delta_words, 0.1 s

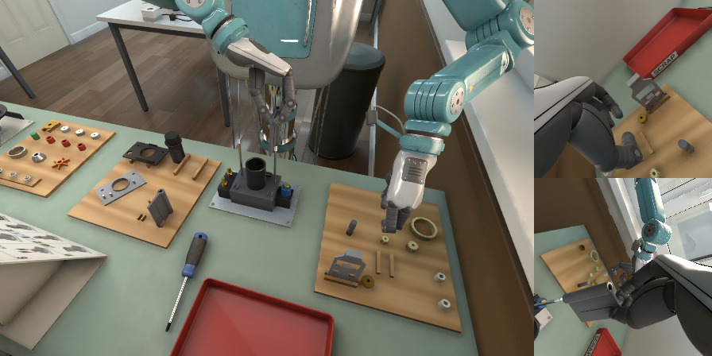R 13 290 416, 7 91 -40, 98 -14 -15, 1, tips 15 39 124, 21 55 125, 4 54 125. L 229 425 284, 0 100 0, 28 0 96, 15, tips 18 -26 106, 17 -68 107, 6 -43 74. Base. Camera 567, 0 74 67, 100 -1 0

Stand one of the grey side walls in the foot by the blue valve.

R left 1 down 6 cw 1 close 1t499509497i499495498m500496498 L right 0 open 1t500500500i500501500m500500501 B500500500
